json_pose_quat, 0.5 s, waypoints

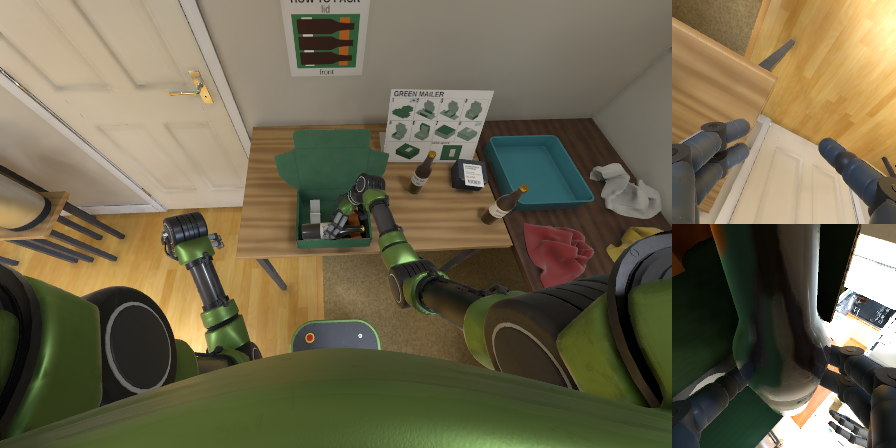R 496 22 75, -52 60 -61, -76 -1 65, 50, tips 0 -33 144, 12 34 147, -12 34 146. L 399 417 156, 29 -3 -96, -39 91 -15, 58, tips 0 38 146, 12 -37 147, -12 -37 147. Base. Camera 96 27 912, 45 -3 -89, -4 -100 2
{"right": {"position": [0.496, 0.022, 0.075], "rotation": [0.021, 0.555, -0.705, -0.441], "gripper": 0.050, "thumb": [0.000, -0.033, 0.144], "index": [0.012, 0.034, 0.147], "middle": [-0.012, 0.034, 0.146]}, "left": {"position": [0.399, 0.417, 0.156], "rotation": [0.142, -0.206, 0.967, -0.046], "gripper": 0.058, "thumb": [0.000, 0.038, 0.146], "index": [0.012, -0.037, 0.147], "middle": [-0.012, -0.037, 0.147]}, "base": [0.000, 0.000, 0.000]}

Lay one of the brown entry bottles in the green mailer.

{"right": {"position": [0.497, 0.022, 0.047], "rotation": [0.016, 0.552, -0.707, -0.441], "gripper": 0.035, "thumb": [0.000, -0.001, 0.132], "index": [0.012, 0.006, 0.138], "middle": [-0.012, 0.006, 0.138]}, "left": {"thumb": [0.000, 0.039, 0.145]}}
